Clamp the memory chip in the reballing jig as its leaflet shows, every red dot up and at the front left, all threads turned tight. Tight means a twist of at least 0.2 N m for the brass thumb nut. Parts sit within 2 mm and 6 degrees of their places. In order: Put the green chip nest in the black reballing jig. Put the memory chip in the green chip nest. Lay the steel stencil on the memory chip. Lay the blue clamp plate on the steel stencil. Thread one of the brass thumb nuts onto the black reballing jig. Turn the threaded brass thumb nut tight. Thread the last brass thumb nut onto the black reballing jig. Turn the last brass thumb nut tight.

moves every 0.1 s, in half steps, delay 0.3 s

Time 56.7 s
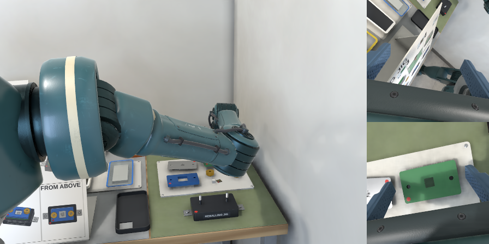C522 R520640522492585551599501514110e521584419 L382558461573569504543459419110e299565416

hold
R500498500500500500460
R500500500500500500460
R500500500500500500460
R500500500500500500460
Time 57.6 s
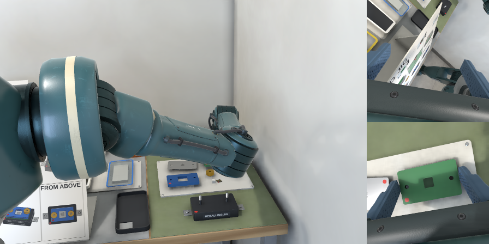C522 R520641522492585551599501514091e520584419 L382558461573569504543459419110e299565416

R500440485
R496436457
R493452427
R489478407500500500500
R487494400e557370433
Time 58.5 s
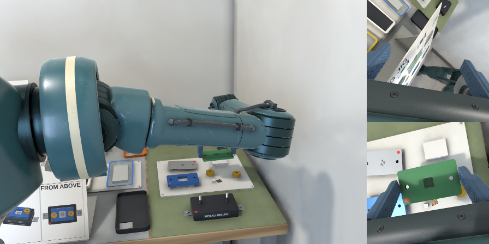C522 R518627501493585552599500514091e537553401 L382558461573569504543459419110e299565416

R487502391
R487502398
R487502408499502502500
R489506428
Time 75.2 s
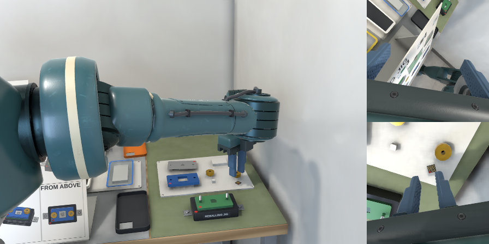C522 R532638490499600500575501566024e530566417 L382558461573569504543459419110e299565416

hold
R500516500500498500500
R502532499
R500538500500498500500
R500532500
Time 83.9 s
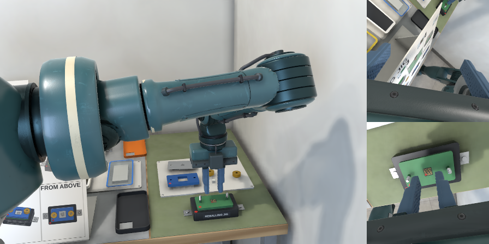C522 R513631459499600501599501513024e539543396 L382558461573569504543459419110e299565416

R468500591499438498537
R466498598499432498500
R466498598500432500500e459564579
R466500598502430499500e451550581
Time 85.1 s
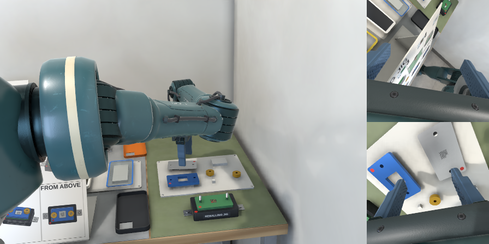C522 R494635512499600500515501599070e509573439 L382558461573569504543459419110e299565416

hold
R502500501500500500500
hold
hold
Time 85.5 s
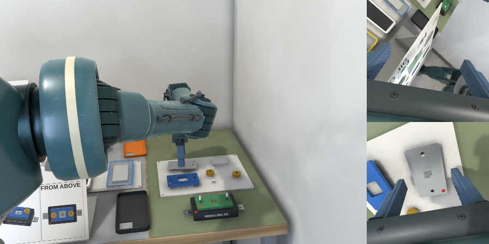C522 R492638517499600500502500600070e503574443 L382558461573569504543459419110e299565416

R498512501
R500522500
R500526500
R500520500502500499500
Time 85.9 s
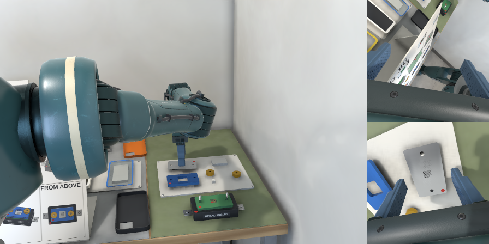C522 R492639517499600500502500600070e502574444 L382558461573569504543459419110e299565416

R499512498
hold
hold
hold
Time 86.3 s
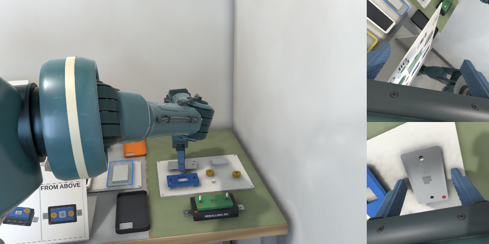C522 R492643517499600501502499600070e502576443 L382558461573569504543459419110e299565416

R500500500500500500460
R500500500500500500460
R500500500500500500460
R500500500500500500460
R500500500500500500460
R500500500500500500490
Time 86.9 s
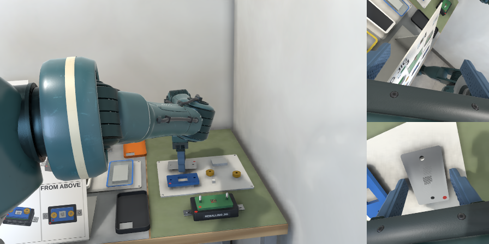C522 R492643517499600501502499600056e502576443 L382558461573569504543459419110e299565416

R500484500500500500490
R500458500500500500490
R503440491500516500500
R509442474500540500500
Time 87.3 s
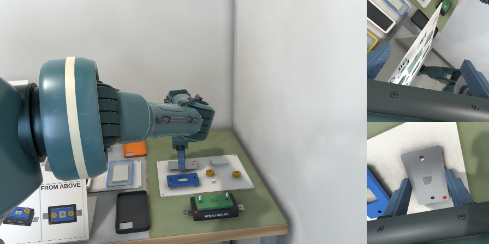C522 R492643517499600501502499600053e502575443 L382558461573569504543459419110e299565416

R515458460500558500500
R516482454500566500500
R516496454500568500500
R516500454500568500500
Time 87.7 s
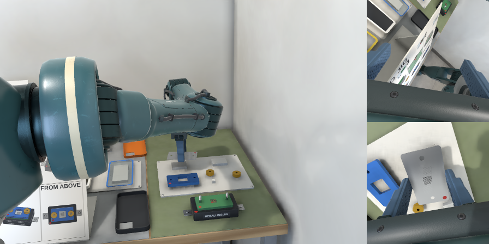C522 R493631514500600501520499598053e510572439 L382558461573569504543459419110e299565416

R517502453498568501500
R516502454498570501500
R516500454500570500500
R516500454500568500500
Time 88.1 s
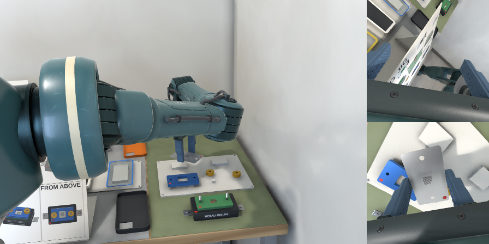C522 R497630504500600501564499577053e519571430 L382558461573569504543459419110e299565416

R517500453500568500500
R517502453500570500500
R516502454500570500500
R516500454500568500500
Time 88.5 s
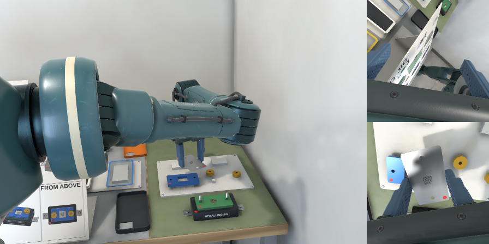C522 R500630494500600500593500537053e526569422 L382558461573569504543459419110e299565416

R516500454498568501500
R516500454498568501500
R517500453500568500500
R517500453500568500500
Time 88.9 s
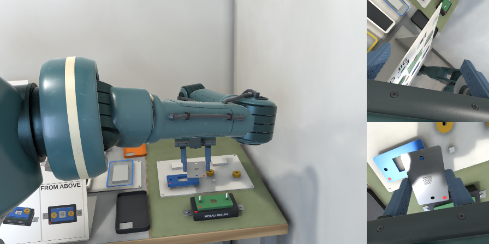C522 R504630484500600500599500487053e531564414 L382558461573569504543459419110e299565416

R516500456500568500500
R516500456500568500500
R516500454500568500500
R516500454501570502500
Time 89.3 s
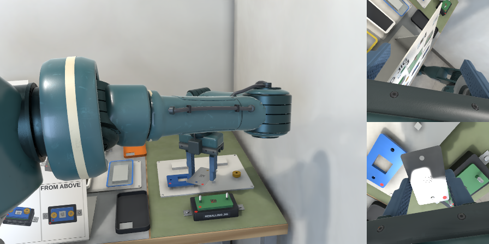C522 R508631473499600500577500436053e536557406 L382558461573569504543459419110e299565416

R516502456501566502500
R515502458500560500500
R511504467500548500500
R508510479500532500500
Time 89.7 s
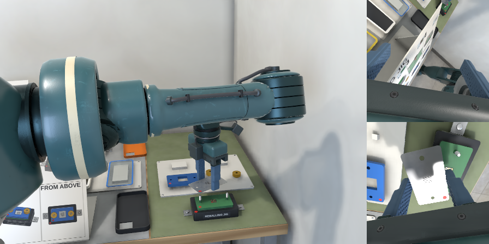C522 R511631465498600500543501409053e538547399 L382558461573569504543459419110e299565416

R505512488500516500500
R501508496498506501500
hold
R501500502500500500500
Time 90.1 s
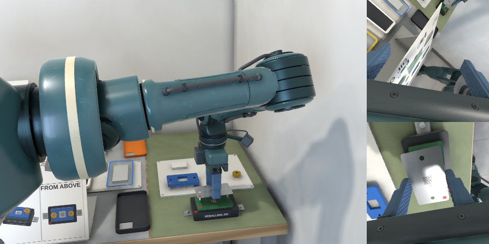C522 R513632459498600500513501401053e538543396 L382558461573569504543459419110e299565416

R500500500
hold
hold
R498504501
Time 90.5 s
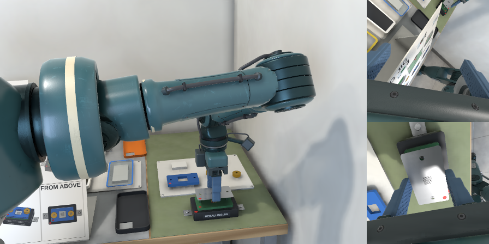C522 R513633459498600500512500401053e538543397 L382558461573569504543459419110e299565416

R498506501
R500508500
R501508502
R500508500
R500508500502500499500
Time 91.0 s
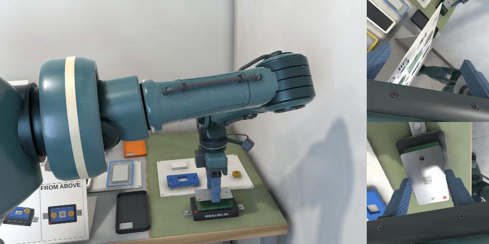C522 R513634459498600500512500401053e538543397 L382558461573569504543459419110e299565416

R500510500
R500508500
hold
hold
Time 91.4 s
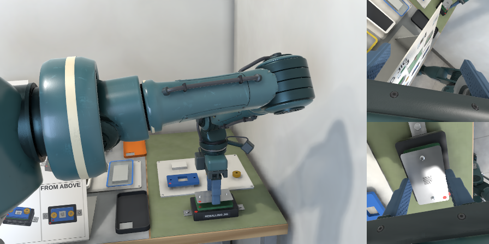C522 R513636459498600501512501401053e538544397 L382558461573569504543459419110e299565416

R500500500
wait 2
R499500502
R498502501
R499502498
hold
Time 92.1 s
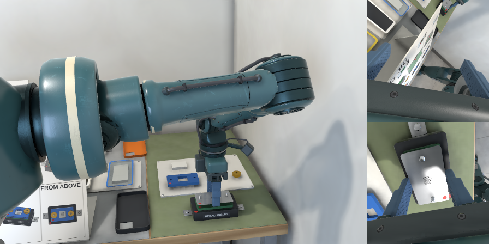C522 R513636459498600501512501401053e538545398 L382558461573569504543459419110e299565416

R501500502
hold
R498500501
R499500498
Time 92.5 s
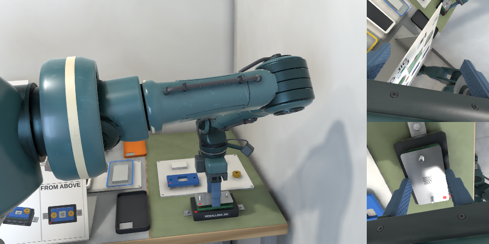C522 R513637459498600501512501401053e538545398 L382558461573569504543459419110e299565416

R502502499
hold
R498502501
hold
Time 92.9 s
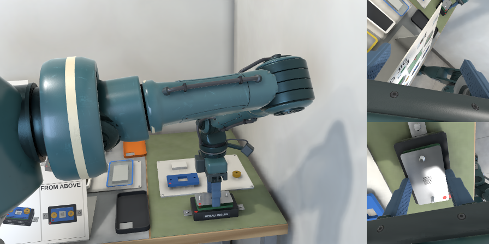C522 R513637459498600501512501401053e538544398 L382558461573569504543459419110e299565416

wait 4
R498502501500502500500
R500502500
R499500498
R501500498
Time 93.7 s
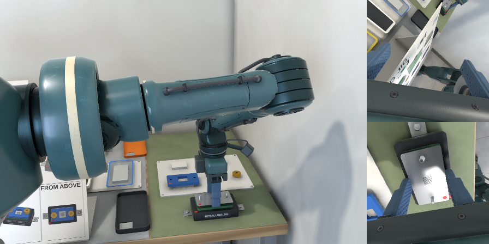C522 R513637459498600501512501401053e538545398 L382558461573569504543459419110e299565416

R501500502
R501502502
R498502501
R499500498
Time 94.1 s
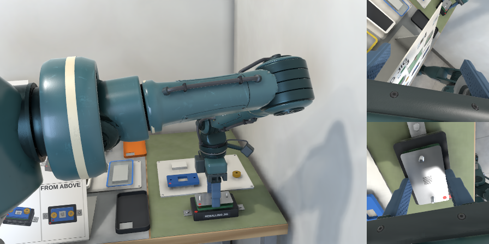C522 R513637459498600501511501401053e538545398 L382558461573569504543459419110e299565416

R502500499
hold
R500502500
hold
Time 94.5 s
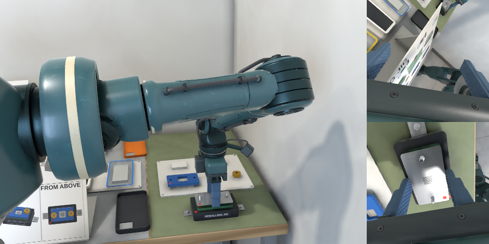C522 R513637459498600501511501401053e538545398 L382558461573569504543459419110e299565416

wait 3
R499500502
R499500502500498500500
R500502500
hold
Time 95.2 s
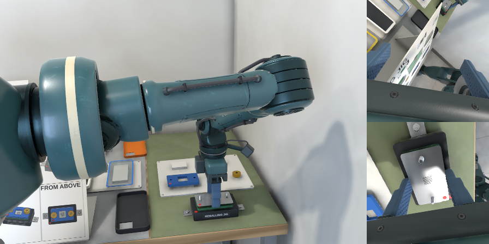C522 R513637459499600501511501401053e538545398 L382558461573569504543459419110e299565416

R501502502
hold
R498500501
hold
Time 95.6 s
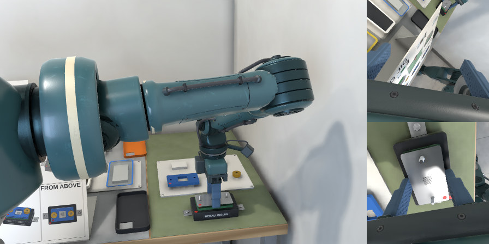C522 R513637459498600501512501401053e538545398 L382558461573569504543459419110e299565416

R502500499
hold
R500502500
hold
hold
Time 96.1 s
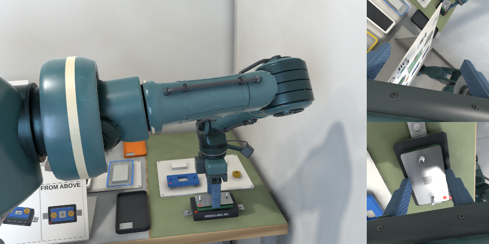C522 R513638459498600501512501401053e538545398 L382558461573569504543459419110e299565416

hold
R500500500500500500540
R500500500500500500540
R500500500500500500540
R500500500500500500540
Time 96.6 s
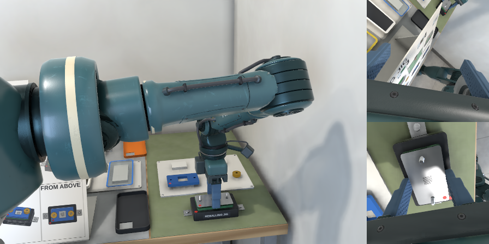C522 R513638459498600501512501401053e538545398 L382558461573569504543459419110e299565416

R500500500500500500537
hold
hold
hold
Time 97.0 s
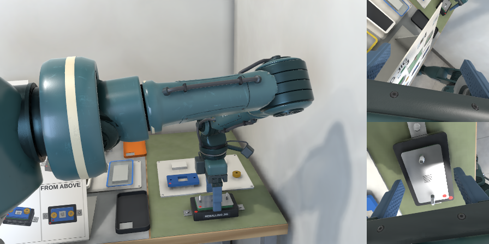C522 R513638459498600501512501401087e538545398 L382558461573569504543459419110e299565416

hold
hold
R499486502500496500500
R496460507501490498500
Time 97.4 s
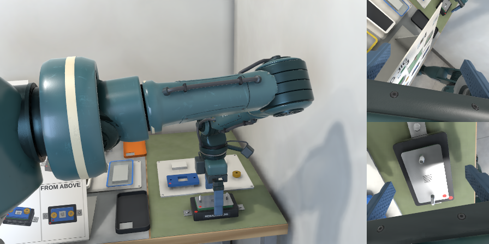C522 R513638459498600501512501401110e538545398 L382558461573569504543459419110e299565416

R491454519502476491500
R483470534503454482500
R476490547506438477500
R475498551510434478500
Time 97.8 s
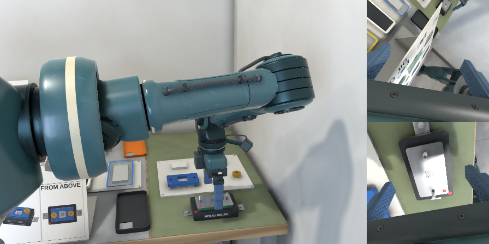C522 R512632460501600502520501402110e538544397 L382558461573569504543459419110e299565416

R475498551515434479500
R473500552517434480500
R472502552518434482500
R470506553519434486500
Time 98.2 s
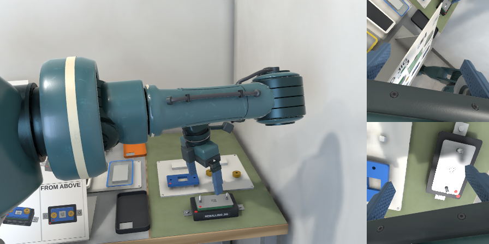C522 R507630471514598513562501422110e537553403 L382558461573569504543459419110e299565416

R470508553522434489500
R468512553522434491500
R467514551523438493500
R468516547522442498500
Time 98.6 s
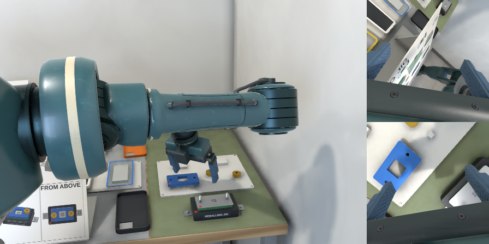C522 R500631482513593534592501460110e536557405 L382558461573569504543459419110e299565416

R473516537518450499500
R480512525515464500500
R487506514509480502500
R496502507
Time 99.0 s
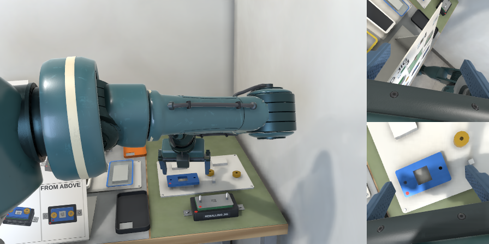C522 R494634491498586551600501502110e535560406 L382558461573569504543459419110e299565416

R499500502500498500500
hold
hold
R499512498
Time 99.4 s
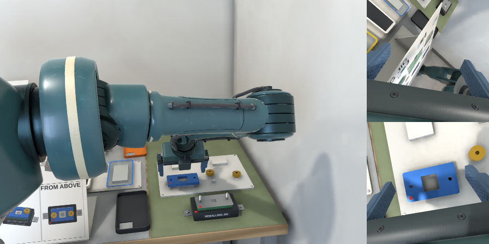C522 R492635494493584554599501511110e535561406 L382558461573569504543459419110e299565416

R501524498
R501528498
R500522500
R500512500
R500504500
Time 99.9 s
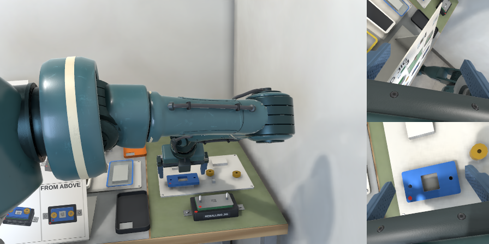C522 R492638493493584554599501511110e535562406 L382558461573569504543459419110e299565416

hold
hold
R500500500500500500460
R500500500500500500460
R500500500500500500460
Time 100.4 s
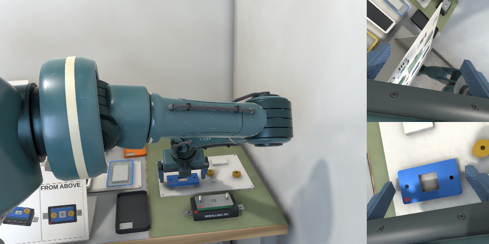C522 R492640493493584554599501511110e534563407 L382558461573569504543459419110e299565416

R500500500500500500460
R500500500500500500490
R500500500500500500490
R500486500500500500490
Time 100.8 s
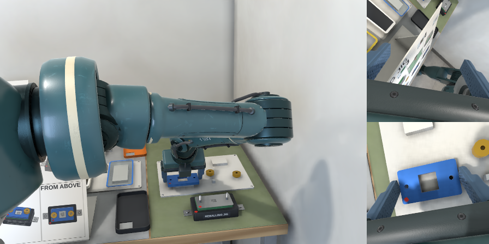C522 R492640493493584554599501511091e534563407 L382558461573569504543459419110e299565416

R500462500
R509442487
R521438465
R536454439
R546478422
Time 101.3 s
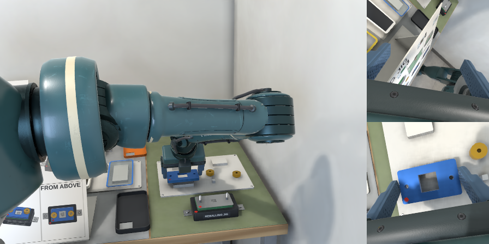C522 R493634492493584554599501511091e536559405 L382559461573569504543459419110e299565416

R550496414e504406449
R552502414500498500500
R550502416
R546502422
